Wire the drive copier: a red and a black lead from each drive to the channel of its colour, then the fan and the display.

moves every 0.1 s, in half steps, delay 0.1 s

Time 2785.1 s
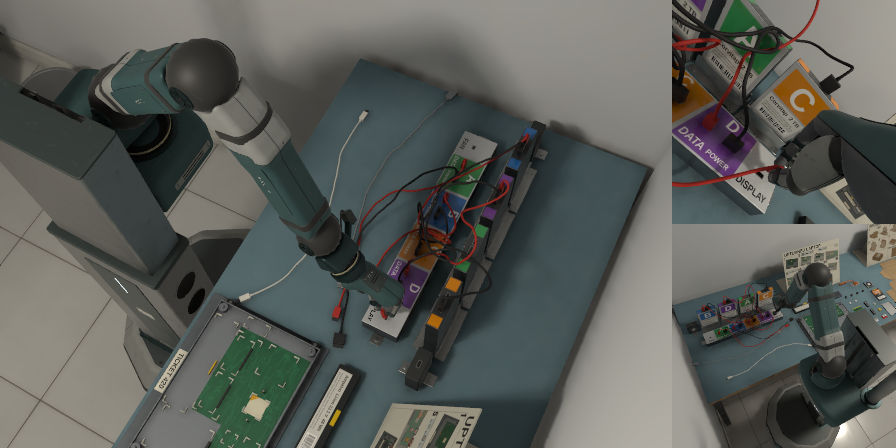C563 R497838374498600494586498450000t515538624i516557625m507546563e439707411

R500500497509512498500
R500500497509514495500
R499500498509514495500
hold
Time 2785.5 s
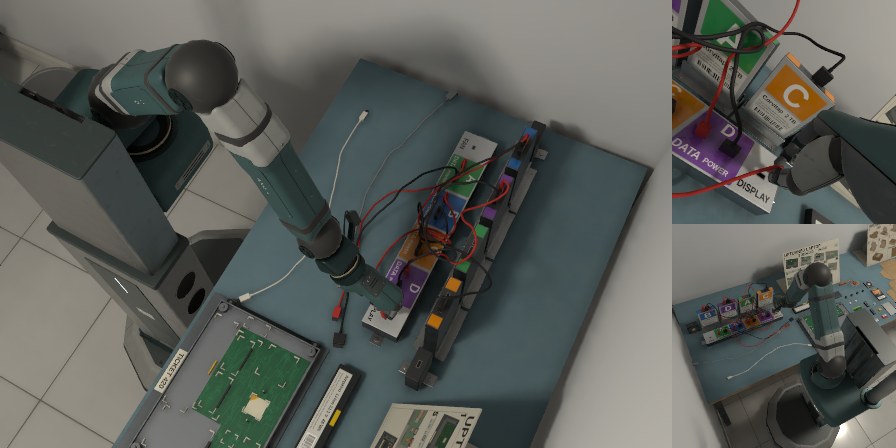C563 R497839374501600500581500441000t515538624i516557625m507546563e438707411

hold
hold
R501502504509498514500
R501506507516496526500
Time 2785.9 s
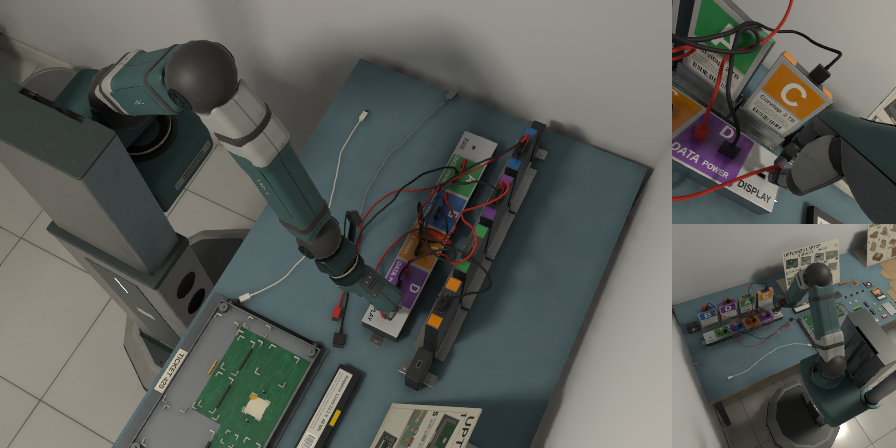C563 R497839374497600503581504441000t515538624i516557625m507546563e438707411

R501506504512498518500
R501504502
R498502501
hold
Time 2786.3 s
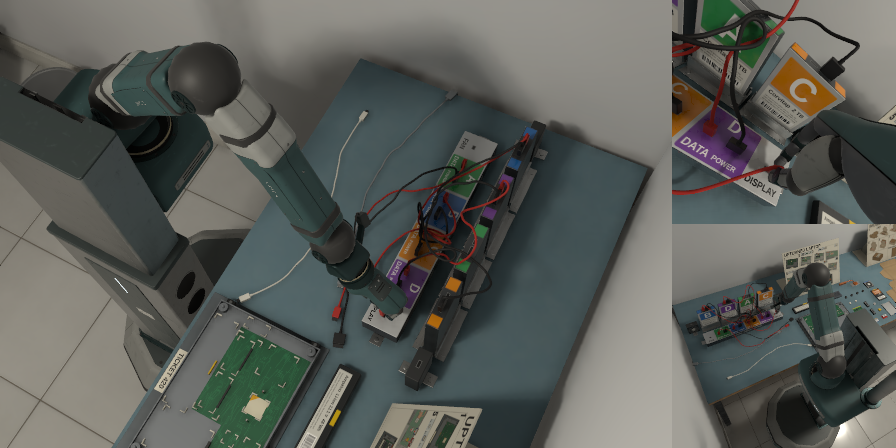C563 R496840375489599508581514442000t515538624i516557625m507546563e439708411

hold
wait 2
R500502500
hold
R500504500
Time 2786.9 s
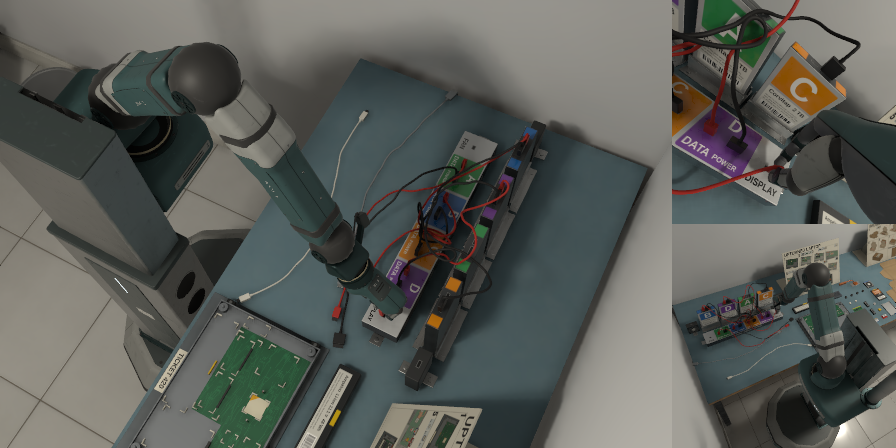C563 R496840375489599508581514442000t515538624i516557625m507546563e439708410

hold
hold
hold
R501502502
R501504502
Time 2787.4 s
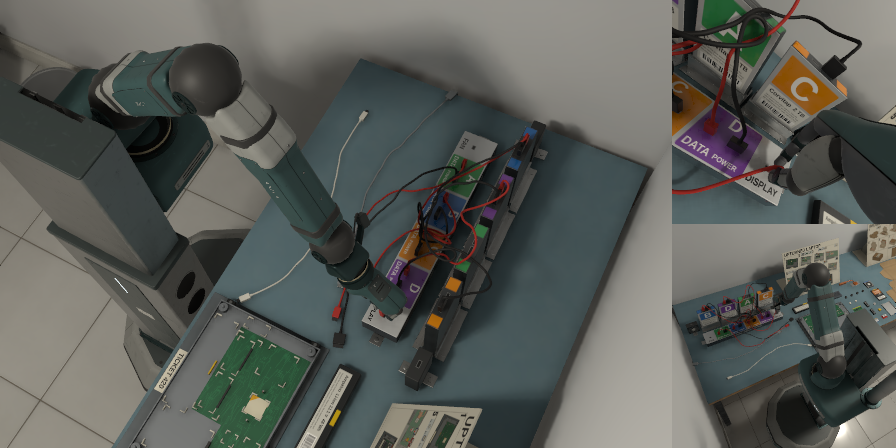C563 R496840375489599508581514442000t515538624i516557625m507546563e440709410

R500506500
hold
hold
hold
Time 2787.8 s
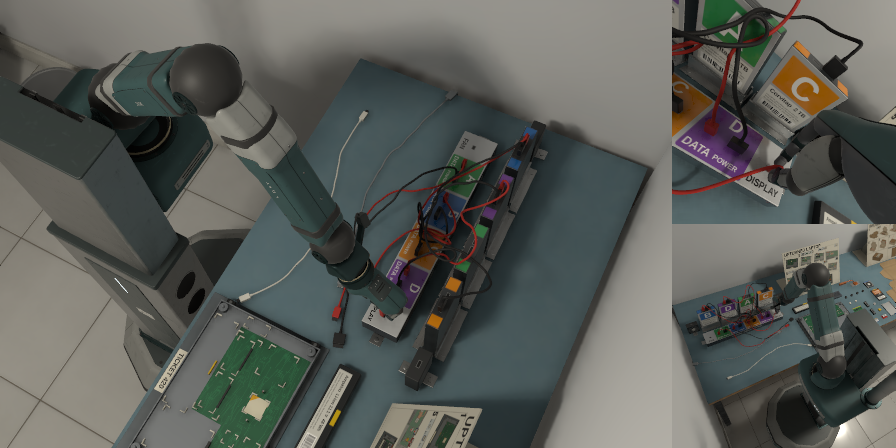C563 R497841375489599508581513442000t515538624i516557625m507546563e440709410

R498500501
R500498500
R502496499
hold
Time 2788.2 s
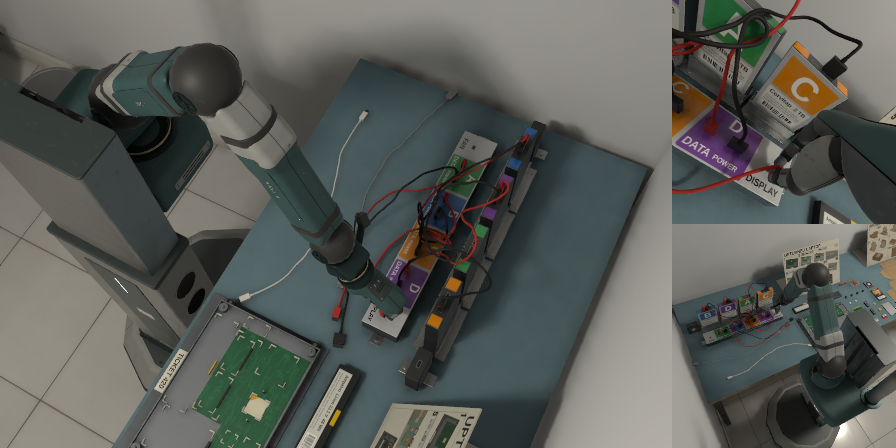C563 R497840375489599508581514442000t515538624i516557625m507546563e440709410

hold
R500502500
hold
hold
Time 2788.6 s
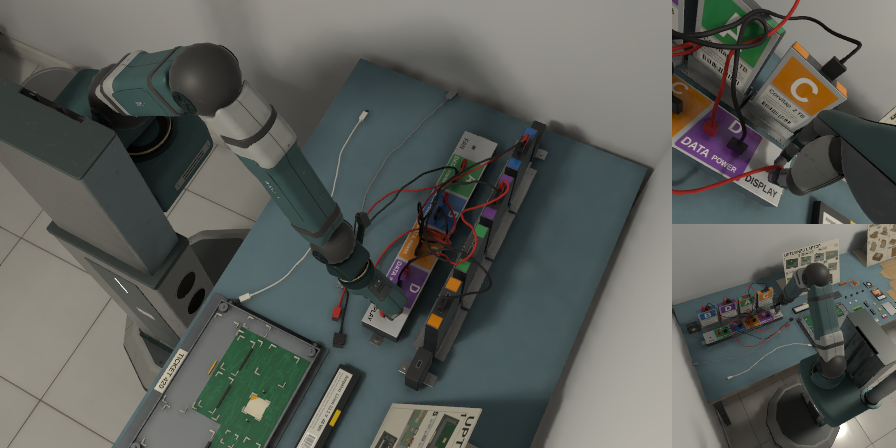C563 R497840375489599508581514442000t515538624i516557625m507546563e440709410

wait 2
R502502499
R502504499
R499506498
hold
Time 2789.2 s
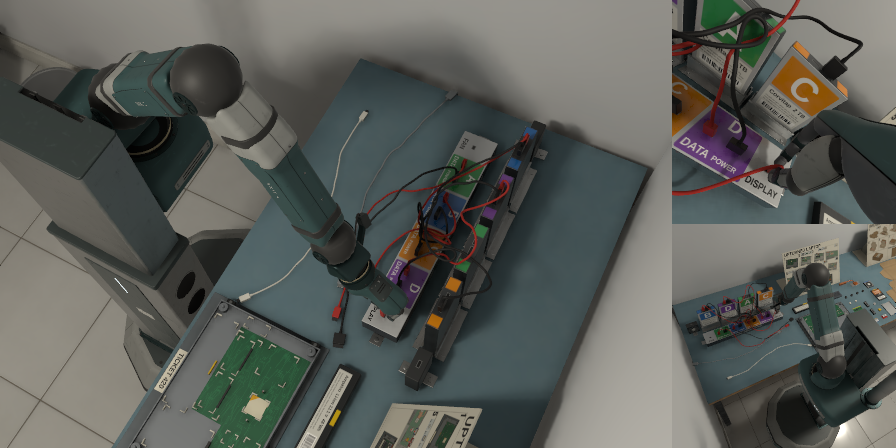C563 R497840375489599508581513442000t515538624i516557625m507546563e440709410

hold
hold
R500500500
R498498501
R497498503
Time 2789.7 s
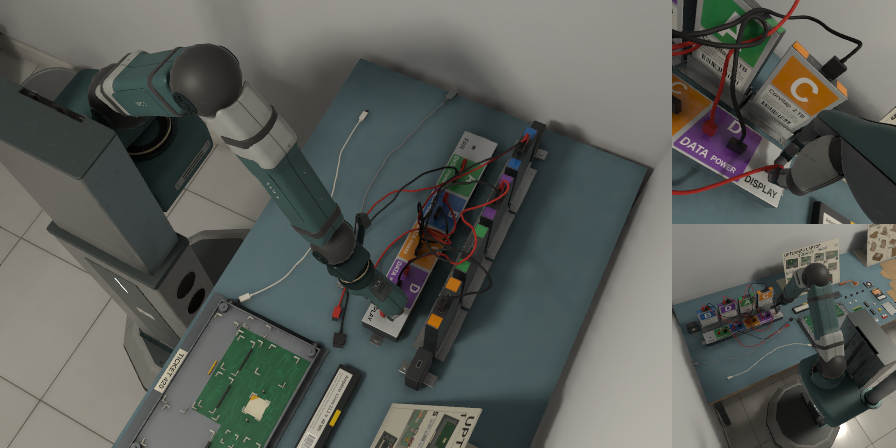C563 R497840375489599508581514442000t515538624i516557625m507546563e440709410

R495496504
R497498503
R497502500
hold
